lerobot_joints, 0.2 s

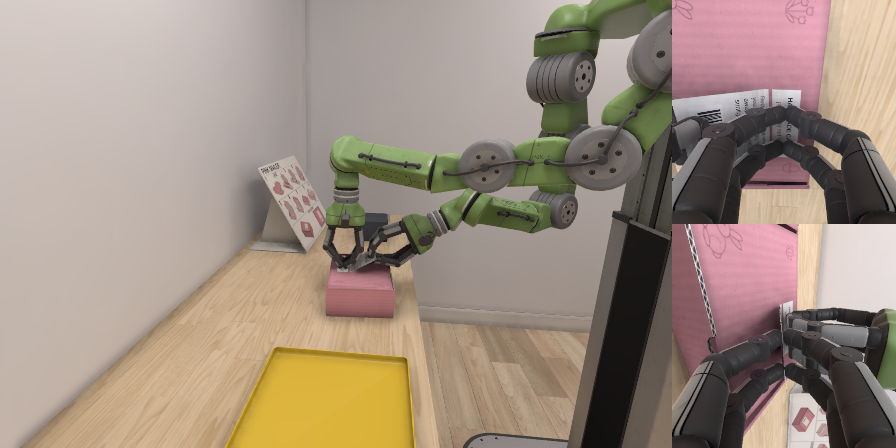R joints -36 -22 15 111 -19 -62 58, 507 -35 101, 87 5 -48, 48 3 87, 0, tips 18 -7 146, 18 6 147, -18 7 146, -18 -6 147. L joints -25 24 46 27 140 117 -11, 580 -31 80, 2 0 -100, 100 6 2, 0, tips 19 7 144, 18 -5 145, -18 -6 145, -18 6 145. Torso joints 727. Base. Camera 497 867 418, 11 -96 -26, -99 -12 1
{"right_j1.pos": -35.9, "right_j2.pos": -22.1, "right_j3.pos": 14.8, "right_j4.pos": 110.9, "right_j5.pos": -19.5, "right_j6.pos": -62.1, "right_j7.pos": 57.7, "right_grip.pos": 0, "right_thumb_x.pos": 18.4, "right_thumb_y.pos": -7.0, "right_thumb_z.pos": 145.9, "right_index_x.pos": 18.4, "right_index_y.pos": 6.3, "right_index_z.pos": 147.1, "right_middle_x.pos": -18.4, "right_middle_y.pos": 7.4, "right_middle_z.pos": 146.1, "right_ring_x.pos": -18.4, "right_ring_y.pos": -6.2, "right_ring_z.pos": 146.7, "left_j1.pos": -24.8, "left_j2.pos": 24.0, "left_j3.pos": 45.5, "left_j4.pos": 26.5, "left_j5.pos": 140.2, "left_j6.pos": 117.1, "left_j7.pos": -11.0, "left_grip.pos": 0, "left_thumb_x.pos": 18.6, "left_thumb_y.pos": 7.0, "left_thumb_z.pos": 144.4, "left_index_x.pos": 18.4, "left_index_y.pos": -5.0, "left_index_z.pos": 144.7, "left_middle_x.pos": -18.4, "left_middle_y.pos": -6.3, "left_middle_z.pos": 144.7, "left_ring_x.pos": -18.4, "left_ring_y.pos": 5.8, "left_ring_z.pos": 144.6, "t1.pos": 727.0, "forward.pos": 0.0, "left.pos": 0.0, "turn_left.pos": 0.0}

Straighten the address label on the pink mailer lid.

{"right_j1.pos": -36.4, "right_j2.pos": -22.5, "right_j3.pos": 15.0, "right_j4.pos": 111.3, "right_j5.pos": -19.6, "right_j6.pos": -62.5, "right_j7.pos": 58.1, "right_grip.pos": 0, "right_thumb_x.pos": 18.4, "right_thumb_y.pos": -9.0, "right_thumb_z.pos": 145.4, "right_index_x.pos": 18.4, "right_index_y.pos": 7.1, "right_index_z.pos": 147.0, "right_middle_x.pos": -18.4, "right_middle_y.pos": 9.8, "right_middle_z.pos": 145.6, "right_ring_x.pos": -18.4, "right_ring_y.pos": -7.7, "right_ring_z.pos": 146.2, "left_j1.pos": -24.7, "left_j2.pos": 24.1, "left_j3.pos": 44.2, "left_j4.pos": 26.3, "left_j5.pos": 141.2, "left_j6.pos": 116.2, "left_j7.pos": -10.5, "left_grip.pos": 0, "left_thumb_x.pos": 18.3, "left_thumb_y.pos": 5.5, "left_thumb_z.pos": 144.3, "left_index_x.pos": 18.4, "left_index_y.pos": -2.5, "left_index_z.pos": 143.7, "left_middle_x.pos": -18.4, "left_middle_y.pos": -2.8, "left_middle_z.pos": 143.7, "left_ring_x.pos": -18.4, "left_ring_y.pos": 2.7, "left_ring_z.pos": 143.5, "t1.pos": 726.4, "forward.pos": -0.1, "left.pos": 0.2, "turn_left.pos": 0.0}
